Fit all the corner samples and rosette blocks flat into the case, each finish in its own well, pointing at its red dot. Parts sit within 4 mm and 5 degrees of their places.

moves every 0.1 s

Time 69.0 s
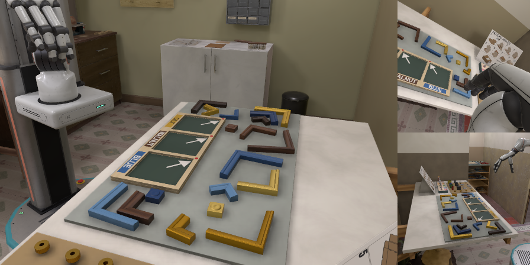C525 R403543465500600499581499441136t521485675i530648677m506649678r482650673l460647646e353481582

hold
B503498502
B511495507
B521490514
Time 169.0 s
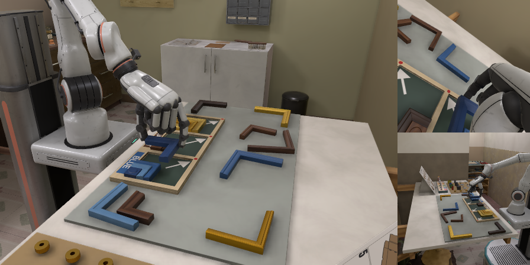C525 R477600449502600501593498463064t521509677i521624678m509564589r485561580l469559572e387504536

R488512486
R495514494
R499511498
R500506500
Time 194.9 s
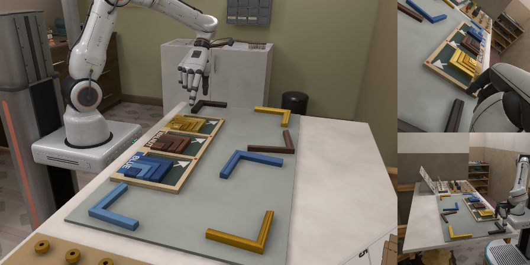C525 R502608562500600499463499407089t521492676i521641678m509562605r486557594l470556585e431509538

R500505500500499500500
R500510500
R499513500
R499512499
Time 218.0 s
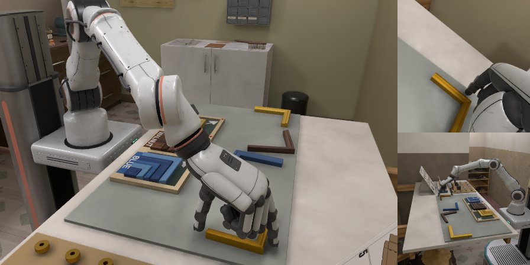C525 R520614373501600499596499471087t521493677i522640678m509562605r486557594l470556585e433526463

R499503501t500507500i500493500
R500502501t499500500i499500500
Rt500505501i500495501m500500498r500500498l501500498
Rt500501499i500498499m500500501r500500501l501500500
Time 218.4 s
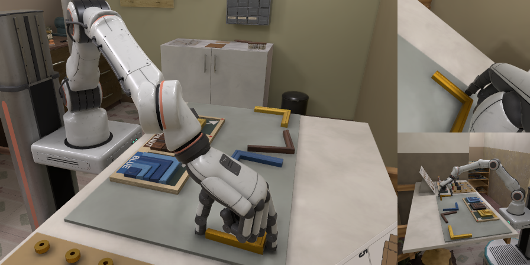C525 R520615373501600499596499471083t521496677i521637679m509562605r486557593l470556584e433526463

Rt500502499i500498499m500500501r500500501
Rt500498500i500503500m500500501r500500501
R499498501t500506502i500495502m500500497r500500497l500500498
R499496501t501519501i501481501m500499495r500500496l500500496
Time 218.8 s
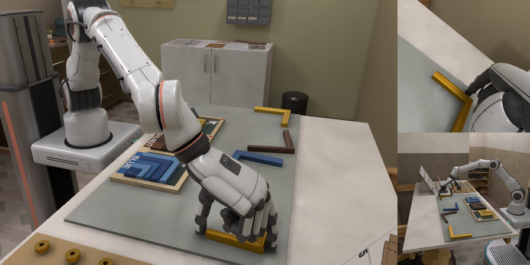C525 R520615373501600499596499471080t521497678i521635679m509562605r486557593l470556584e433526463

R499494501t501521501i501479501r500500496l501500496
R499487501t500519500m500500495r500500496l501501496
R499481501m500500495r500500496l501501496
R500476501r500500496
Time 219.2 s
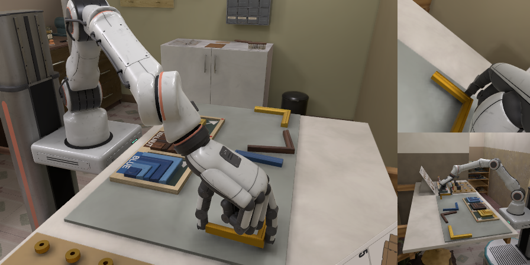C525 R520611373501600499596499471075t521500677i521632679m509561599r486557588l470556580e433525464

R500475503500499500500m500500496r500501496l500501497
R499476512500496500500m500500496r499501496l500501497
R497480523500493500500
R496486538501487500500t501518501m500501496r499501497l500501497
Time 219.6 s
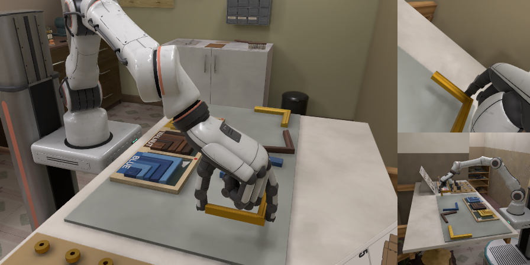C525 R520601378501600498597498477075t521500677i521632679m509561593r486558583l470558575e431521468

R495492552501482500500
R494497560500479501500
R493499564501478501500m500502498r500502498l500501499
R493499566502477501500
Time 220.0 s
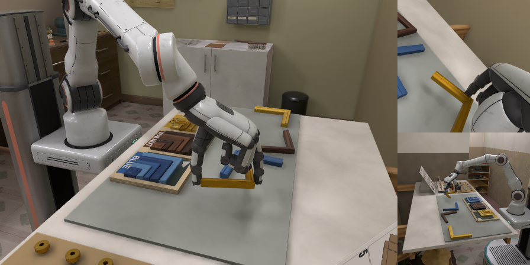C525 R518599402501600498600499506076t521500677i521632679m509563590r486559581l469559573e426513479

R493499566502477500500
R494499565502478500500
R493500566502478501500
R493500565502477501500
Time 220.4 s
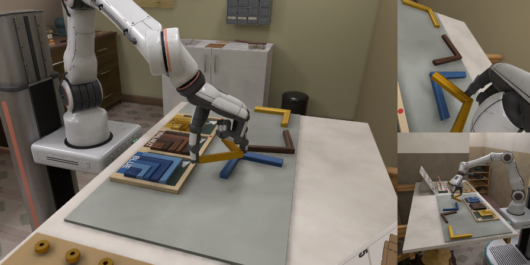C525 R515599431502600498592499540077t521500677i522632679m509564589r486560580l469559572e422507491

R494499564502477501500
R494499566502477501500
R493499566502477501500
R493500565502477501500
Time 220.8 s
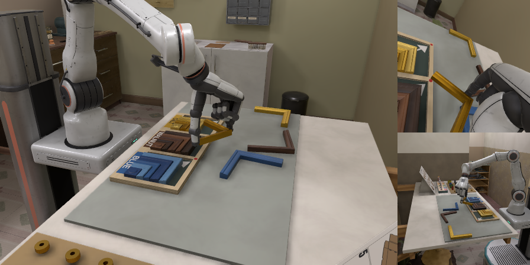C525 R513599459502600498573500568077t521500677i522632679m509564589r486560580l469559572e418504500

R493500565502477501500
R493500566502477501500
R493500564502478501500
R494501562502479501500
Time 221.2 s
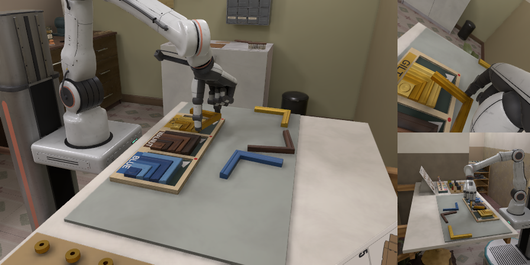C525 R510599488502600499546500589077t521500677i522632679m509564589r486560580l469559572e414502508

R494503556502480501500
R495507542502485501500
R497512528502490500500t502518501i500482501r500501499
R498514513
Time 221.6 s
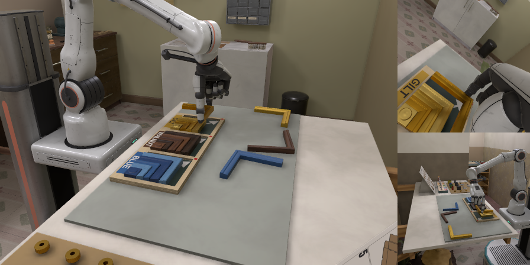C525 R508602507502600499524501597077t521500677i521632679m509564589r486560580l469559572e415502510

R499514504
R500509501501500500500
R499505500
hold
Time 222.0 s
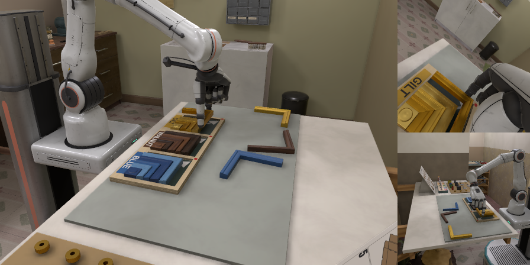C525 R508606508501600500522500597077t522500677i521632679m509564589r486561579l469559572e416503510

hold
R499500500
hold
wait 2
R499499499t499519501
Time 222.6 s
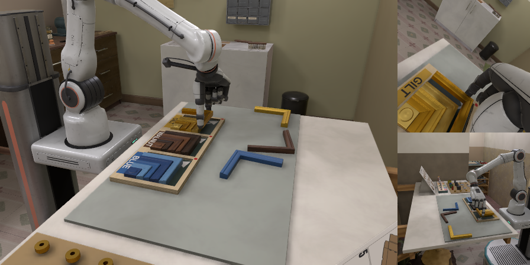C525 R508607508501600500523500597077t522500677i521632679m509564589r486561579l469559572e416503510

hold
hold
hold
R500504500500500501500
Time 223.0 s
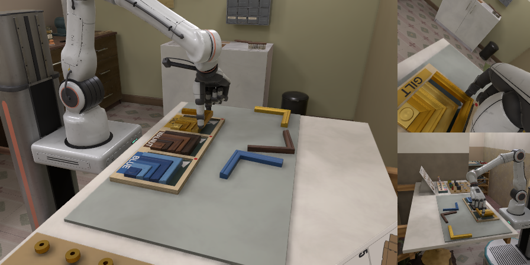C525 R508607508501600500523500597077t521500677i521632679m509564589r486561579l469559572e416503510

R500508500499500502500
R500511500499499502500
R499510500
R499508499500500501500
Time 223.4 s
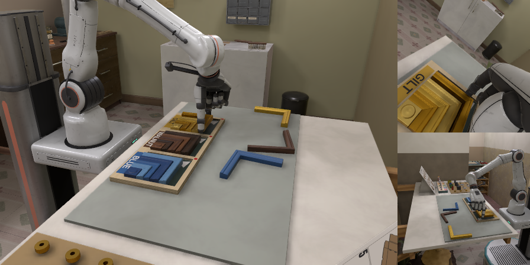C525 R508611508499600499522501598077t521500677i521632679m509564589r486561579l469559572e420503509

R499504499
R498501499
R497500499t501514501i501487501
R497499499t500505501i500496501
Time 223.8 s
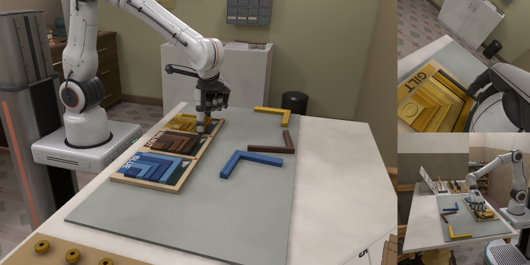C525 R508613508498600499522501598077t521500677i521632678m509564589r486561579l469559572e420503508

R497499498t500499500i500501500
R497499499499500500500t500499500i500501500
Rt500498500i500501500
Rt500498500i500501500
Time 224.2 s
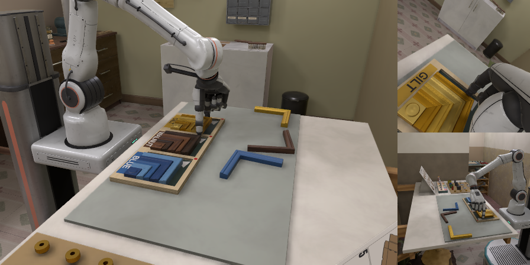C525 R507613507498600498522502598080t521499677i520635678m509564589r486561579l469559572e419503509

Rt500497500i500502500
hold
R500500500i501502500m500498507r500500504l501497504
Rt501499500m500497510r500498505l500498504
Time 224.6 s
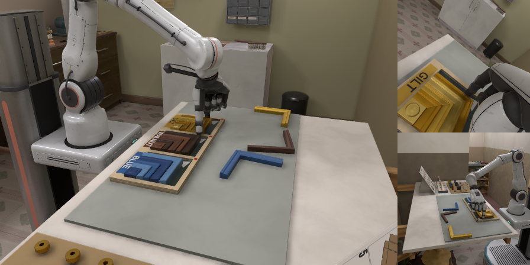C525 R507613507498600498522502598084t521495677i521637678m509563590r486561580l469559573e419503509

R499497500t501499500i501501500m500499512r500497510l501497508
R498493500i500501500m500500509r500499506l501500505
R498488500t500499500r500500505l501500503
R499483500m500500503r500500503l500500502
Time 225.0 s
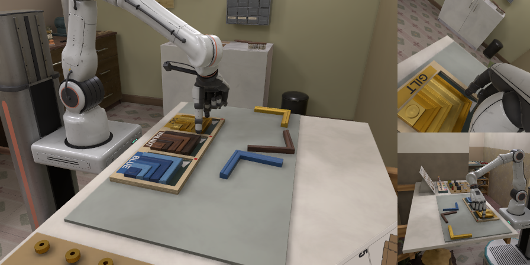C525 R507611508498600498522502598085t521494677i521639678m509562603r486558589l469556580e418503509

R499480500l500500502
R499481500m500500501r500500503l500500502
R500487499r500499502l501500502
R500493499r500499502
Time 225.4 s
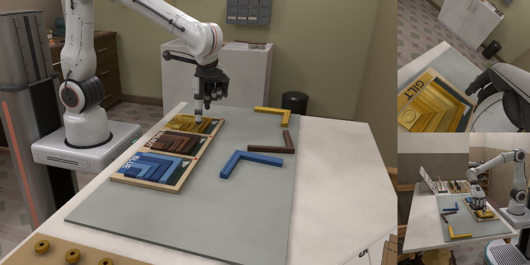C525 R507602508498600498522502598086t521493677i521639678m509562605r486558593l469556583e415502510

R499497500
Rl500499501
hold
hold
Ri501501500m500500501
